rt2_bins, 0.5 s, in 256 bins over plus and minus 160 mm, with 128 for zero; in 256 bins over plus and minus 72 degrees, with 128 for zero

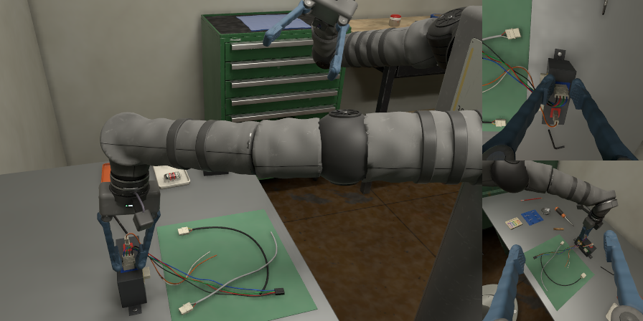R 412 -111 437, 49 72 -50, 87 -34 37, 124. L 741 75 102, 12 6 -99, 96 24 13, 25. Camera 563 647 661, -5 -86 -51, -100 5 1

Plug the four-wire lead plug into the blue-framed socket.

0 128 128 128 128 128 128 0 125 126 134 136 106 127 204
